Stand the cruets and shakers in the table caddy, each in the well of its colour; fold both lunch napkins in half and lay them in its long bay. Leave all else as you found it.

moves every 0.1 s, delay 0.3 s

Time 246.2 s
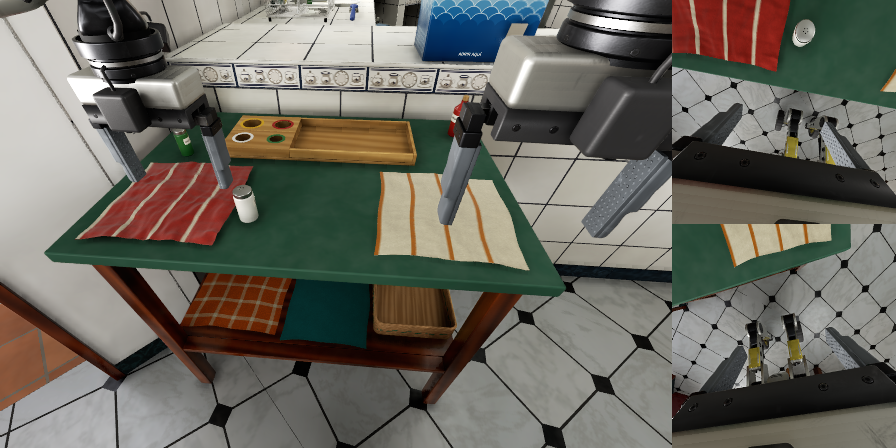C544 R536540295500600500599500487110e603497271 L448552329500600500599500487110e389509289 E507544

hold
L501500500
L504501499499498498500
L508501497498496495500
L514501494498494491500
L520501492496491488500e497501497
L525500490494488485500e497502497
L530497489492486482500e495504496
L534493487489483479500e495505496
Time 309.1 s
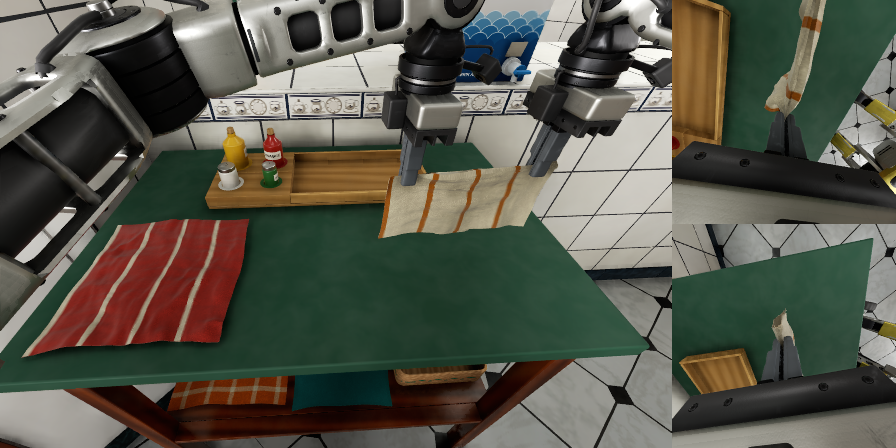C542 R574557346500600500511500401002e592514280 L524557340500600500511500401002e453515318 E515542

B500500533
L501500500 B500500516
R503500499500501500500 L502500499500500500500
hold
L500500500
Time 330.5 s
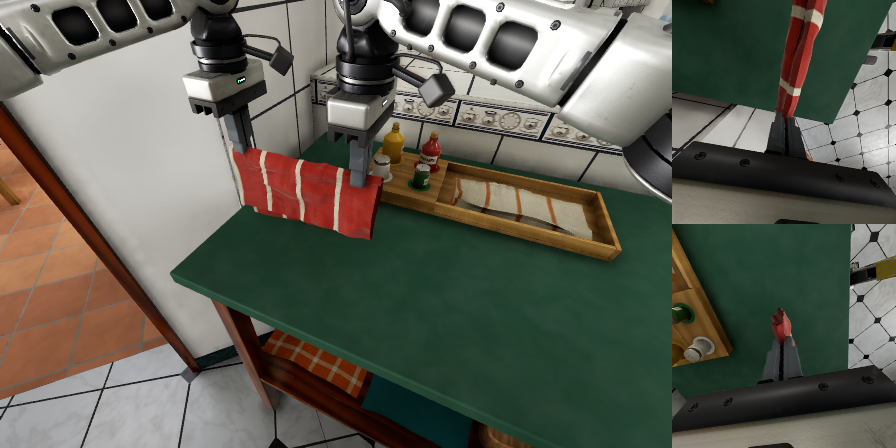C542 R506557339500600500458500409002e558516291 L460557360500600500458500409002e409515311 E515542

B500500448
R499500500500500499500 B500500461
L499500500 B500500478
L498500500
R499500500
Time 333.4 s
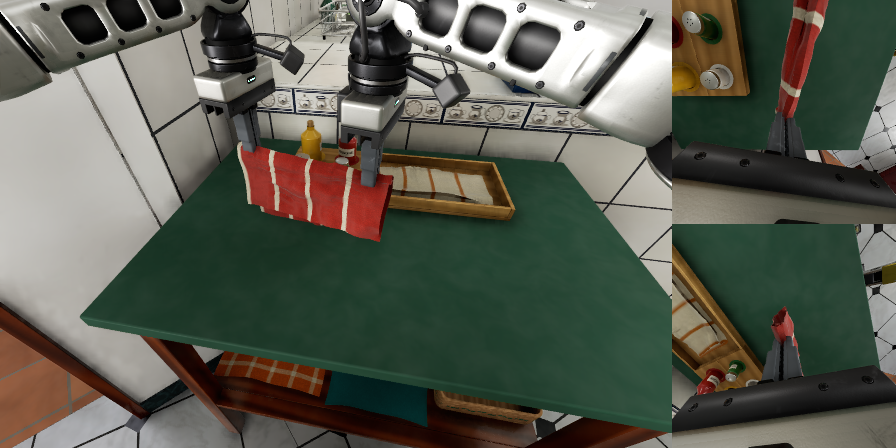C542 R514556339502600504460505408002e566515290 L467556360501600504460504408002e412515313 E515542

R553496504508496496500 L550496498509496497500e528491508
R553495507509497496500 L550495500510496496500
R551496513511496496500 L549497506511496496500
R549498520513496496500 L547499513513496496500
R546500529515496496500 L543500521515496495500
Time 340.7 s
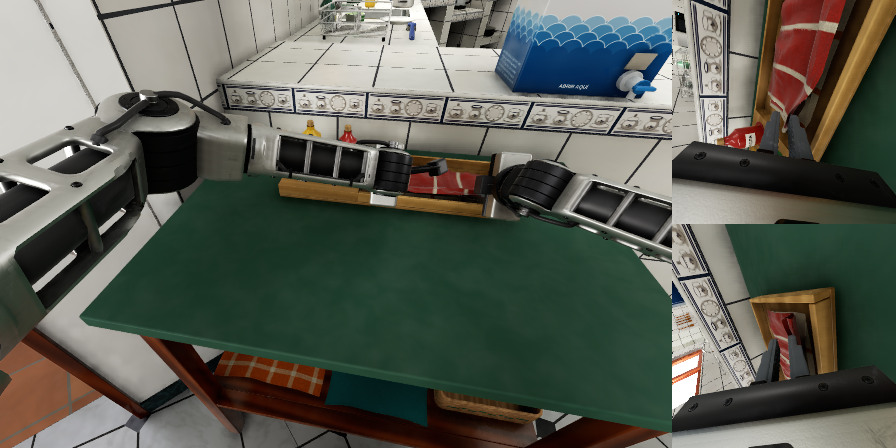C542 R574583374515556582490583445013e604542268 L524582383515556582490583445013e449531321 E515542

R497466478495500501500 L496466478495500501500e491476499
R497468478490500502540 L496468478491500502540e494475498
R496471479486500502540 L496471479487500502540e495477497
R496474478484500503540 L496474478484500503540
R495474478484500503527 L497474477484500503527
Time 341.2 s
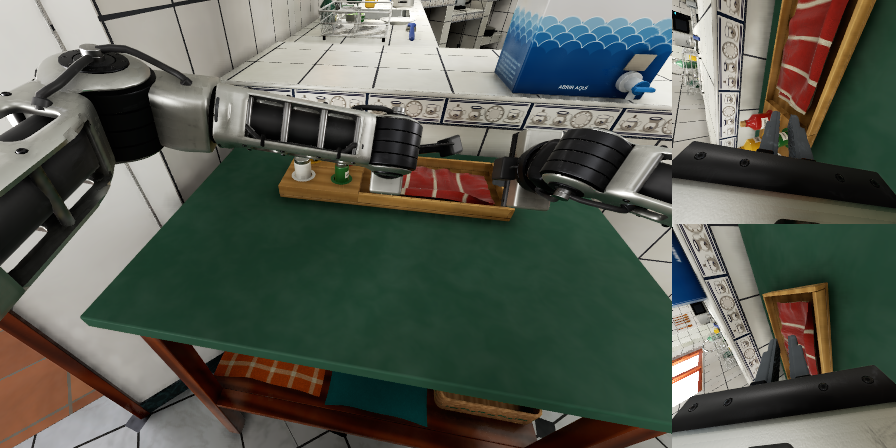C542 R572566361514562577489579439031e610532263 L522566371514562577489579439034e443520321 E515542

R496474477484500503500 L497474477484500503500
R495475478485500503500 L496476479485500503500
R496478481486500502500 L496479481486500502500
R497484486490500501500 L498484485490500502500
R498490491494500501500 L499490491494500501500
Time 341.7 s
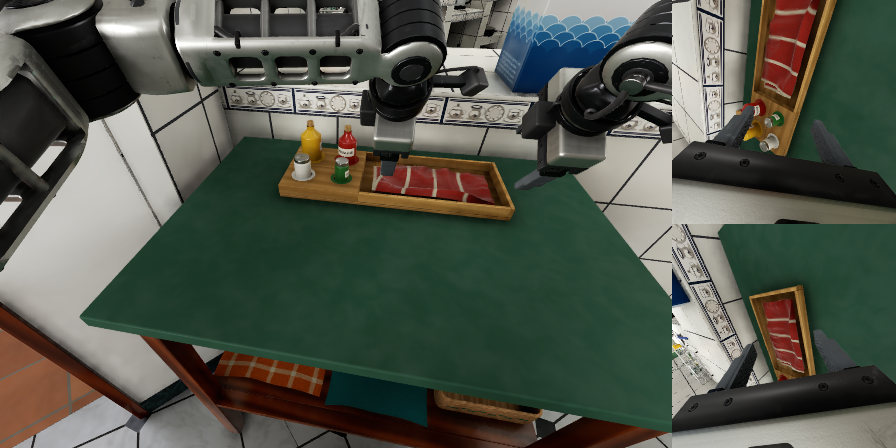C542 R570551349510582556485557419080e610520264 L520551358510582556485557419080e443510319 E515542

R500496496497500501500 L499496496497500501500
hold
R500500500
hold
hold
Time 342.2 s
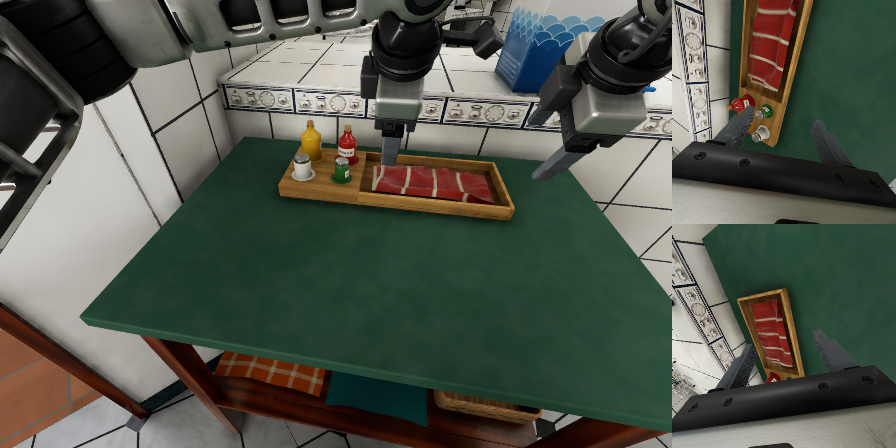C542 R569546344508588546484547413080e608517264 L519546354508588546484547413080e443507318 E515542

hold
hold
hold
hold
hold
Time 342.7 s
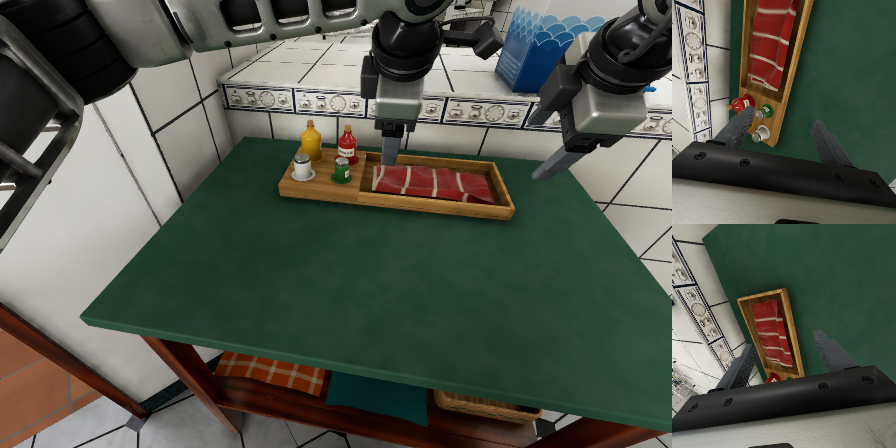C542 R569546344508588547484547413080e608517264 L519546354508588546484547413080e443507318 E515542

hold
hold
hold
hold
hold
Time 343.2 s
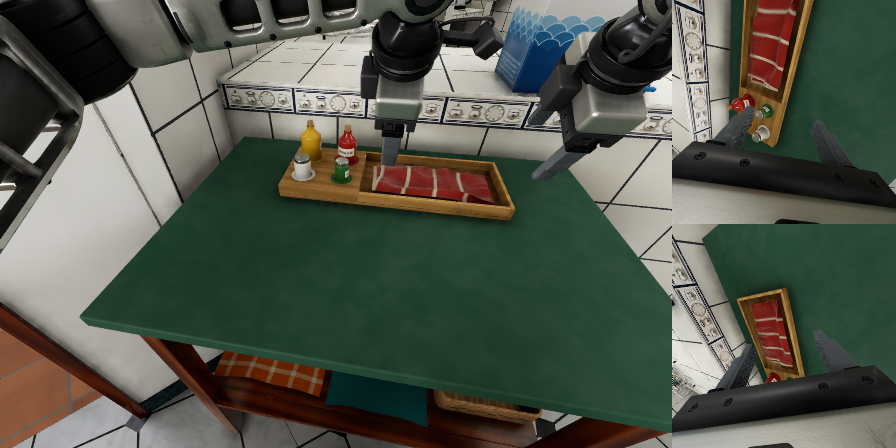C542 R569546344508588547484547413080e608517264 L519546354508588546484547413080e443507318 E515542

done
